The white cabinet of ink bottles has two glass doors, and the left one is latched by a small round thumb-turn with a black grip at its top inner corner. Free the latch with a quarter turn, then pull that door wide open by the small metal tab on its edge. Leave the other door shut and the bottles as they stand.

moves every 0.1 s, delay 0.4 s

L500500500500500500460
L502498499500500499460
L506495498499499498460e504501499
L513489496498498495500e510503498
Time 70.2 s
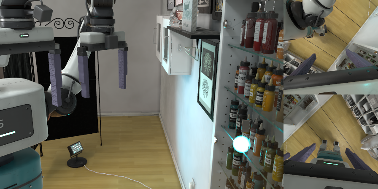C516 R435550396500600500431500428128e368502367 L468556457500600500569500572128e449513526

L521483494497496491500e514503496
L527479491495495488460e509500495
L530476490494494486460e500496495
L530475491494494485467e494493495
L530476491494494485500
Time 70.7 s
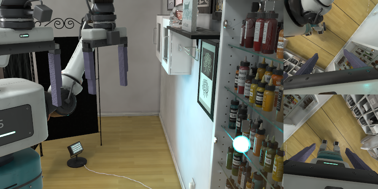C516 R435550396500600500431500428128e368502367 L474552456508600498566496575088e453514524

L530476491494493484500e497496496
L530477492494493484500e503499496
L529478492494493484500e501499497
L528478492494494484500
L527477493494494484500e500498498
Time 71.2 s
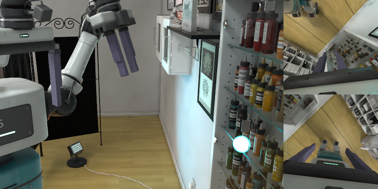C516 R435550396500600500431500428128e368502367 L492537450539591489553487584036e451511522

L527478494494493484500e505500498
L528479494494493485500e505500497
L528479494494494485500e507502497
L528479494494494484500e508502497
L528479494494494484500e507501496
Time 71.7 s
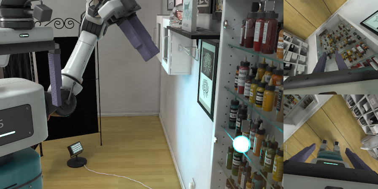C516 R435550396500600500431500428128e368502367 L506526447563576487539483591036e452511520

L528479495494494484500e511502495
L528479495494493484500e510502495
L529479495494493484500e511502494
L530480496495494484500e514503493
L531480497494494484500e512502493
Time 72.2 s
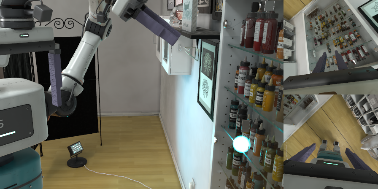C516 R435550396500600500431500428128e368502367 L522514444584553489522484596036e457511518

L532481497494494484500e508500492
L534482498494494485500e512503490
L536483498494494485500e519507488
L539486499495494485500e518506488
L541489501495494487500e515504488
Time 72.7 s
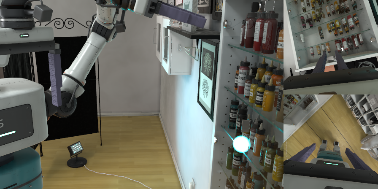C516 R435550396500600500431500428128e368502367 L541502442598522498504492600036e463512514

L537492502497496491500
L531496501499499496500
L523499501
L514500501
L507500500
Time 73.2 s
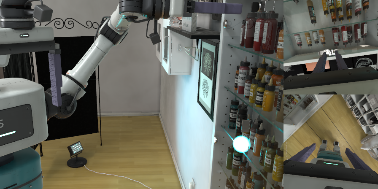C516 R435550396500600500431500428128e368502367 L562495442600501507493500600036e471514507

hold
hold
L500500500500500499464
L501499501
L502499501
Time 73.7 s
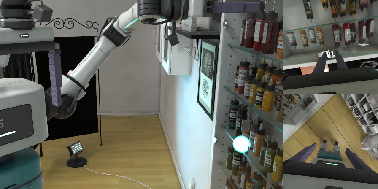C516 R435550396500600500431500428128e368502367 L568495443600500506494500600036e473515505

hold
hold
hold
L500500500498500500500
L500500500488500500500
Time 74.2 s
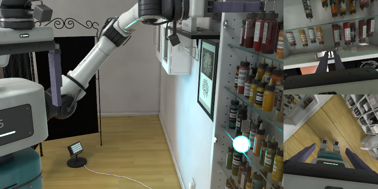C516 R435550396500600500431500428128e368502367 L568495443600500506494500600006e474516506

L500500500476500499500
L500500500463500499500e509509501
L500500500454500498500
L500500500449501498500
L500500500446501498500
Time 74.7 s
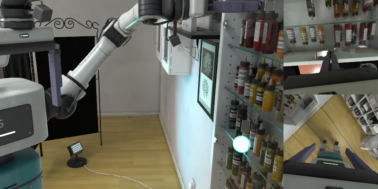C516 R435550396500600500431500428128e368502367 L568495443600500507494525597006e475516506

L500500500447501498500e511512500
L500500500452501498500
L500500500461501498500
L500500500470501499500
L500500500483501499500
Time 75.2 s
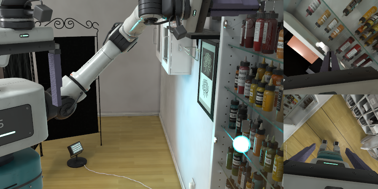C516 R435550396500600500431500428128e368502367 L568495443600500507497590543006e480522505

hold
hold
L500500500499501500520
hold
hold
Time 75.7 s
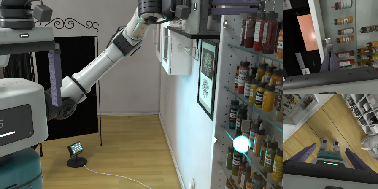C516 R435550396500600500431500428128e368502367 L568495443600500507500600500006e482524505

hold
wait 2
L499500500
L495500500
L491502500
L485507499497500501500
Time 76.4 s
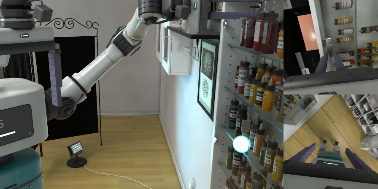C516 R435550396500600500431500428128e368502367 L568495443600500506500600499026e482524505

L481513498494500502500e502504503
L483521498489499503500
L488528499485499505500
L492531499483499505500
L494531499482498505500
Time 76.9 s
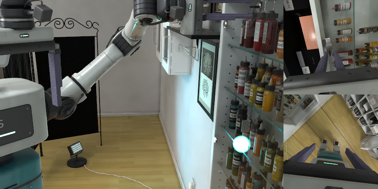C516 R435550396500600500431500428128e368502367 L563497442600501506499600496026e482525507

L496531499482498506500
L497530498482498506500e508511500
L498529499482497506500
L499528499482497505500
L499528499482497505500
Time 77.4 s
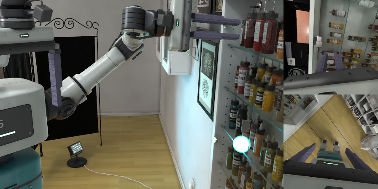C516 R435550396500600500431500428128e368502367 L557513442599511506492594466026e485529509

L499527499483496506500
L499527499483495506500
L500528499482495505500
L500528499483495505500
L500527499483495505500e506511500
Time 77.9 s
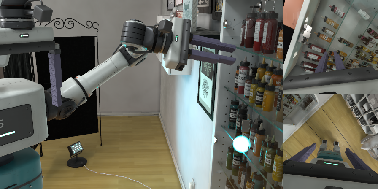C516 R435550396500600500431500428128e368502367 L556530441597524506486573433026e488534509

L501528498483494506500e506512500
L502529499483494506500e505511500
L502529499483493505500
L502529499483493505500
L504531499484493505500
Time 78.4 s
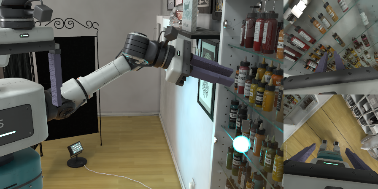C516 R435550396500600500431500428128e368502367 L556544440594533506488548413026e491540509

L507532499484493505500
L511532499484492506500
L514532500486492505500
L519527501492495503500
L521520501497499501500
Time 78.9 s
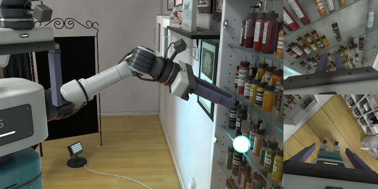C516 R435550396500600500431500428128e368502367 L558563440589545505499514401026e493545510

L516512500
L510507500
L505502500
hold
hold
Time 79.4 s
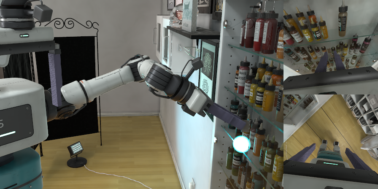C516 R435550396500600500431500428128e368502367 L568576440586550506507500400026e494549510

hold
L499500500500500500474
hold
L500500500
hold
hold
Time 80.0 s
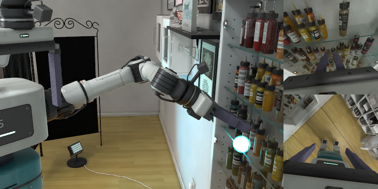C516 R435550396500600500431500428128e368502367 L569576440586550505506500400026e494549510

hold
L498500499500501500500
L495500499500502500500
L488500500500505500500
L478500500500509500500
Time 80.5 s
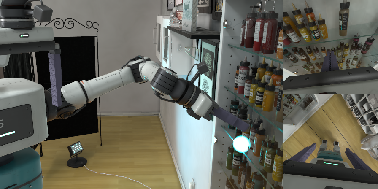C516 R435550396500600500431500428128e368502367 L569576440586550506506500400003e494549509

L469500502500513500500
L463500505500515500500
L458500508500517500500
L456500512500518500500
L456500515500519500500
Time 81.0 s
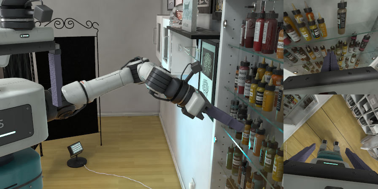C516 R435550396500600500431500428128e368502367 L560576441586550495494500400003e491554518

L458500518500519500500
L459500521500518500500
L461500524500518500500e466558514
L463500527500519500500
L465500530500518500500
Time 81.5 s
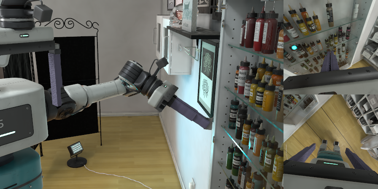C516 R435550396500600500431500428128e368502367 L539576446580550468463500407003e478579536

L467499532499518499500
L470499534499518499500
L472500536499518499500e482524493
L474500538499519500500e479512503
L477500540499519500500e474502512
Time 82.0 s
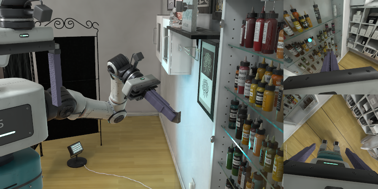C516 R435550396500600500431500428128e368502367 L515576462561551440430500429003e462607538

L480500541499518500500e472493517
L483500543499518500500e473486519
L486500544499519500500e477480519
L489500543499518500500e484476518
L493500539499516500500e490475515
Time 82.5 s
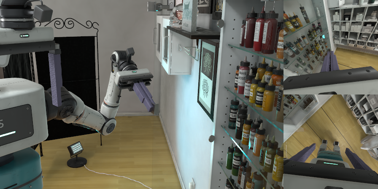C516 R435550396500600500431500428128e368502367 L501576484536551422409500458003e450612541

L496500533499513500500e487470516
L498500525499510500500e483468515
L498500517500506500500e486474511
Le492488505
L499500502
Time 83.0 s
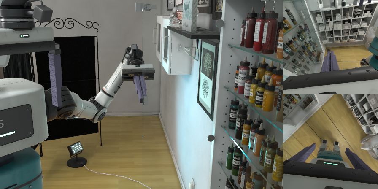C516 R435550396500600500431500428128e368502367 L496576506509550414401500489003e441598550

L499500500500500500500
hold
L499500501500500500535
hold
hold
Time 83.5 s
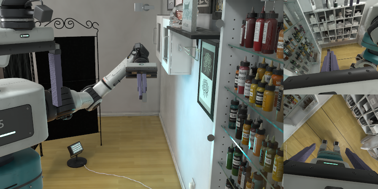C516 R435550396500600500431500428128e368502367 L496576510505550414400500494003e438591553

hold
L499500500
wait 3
L500500502
L500500507499500500500e495495502
L500500513497498500500e490497502
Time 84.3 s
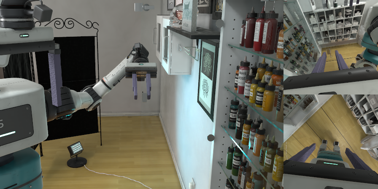C516 R435550396500600500431500428128e368502367 L496576510505550414400500494038e438591553

L499500520494494499500e486503501
L499500524492491499500e485509499
L499500525491491499500
L499500522492492499500
L499500515495494499500
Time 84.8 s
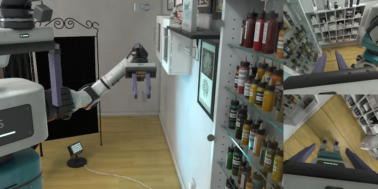C516 R435550396500600500431500428128e368502367 L495576516509546412400500490038e434591554

L500500508497497500500
hold
L500501500500500500500
hold
hold
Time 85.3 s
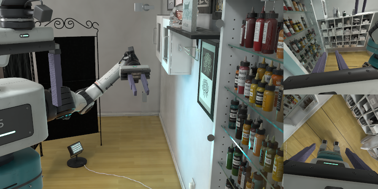C516 R435550396500600500431500428128e368502367 L495576526521534408403500477038e429595553

hold
hold
hold
hold
hold
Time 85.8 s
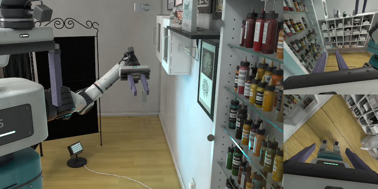C516 R435550396500600500431500428128e368502367 L495576526521534408403500477038e429595553

hold
hold
hold
hold
hold
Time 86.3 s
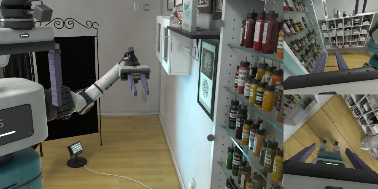C516 R435550396500600500431500428128e368502367 L495576526521534408403500477038e429595553

done
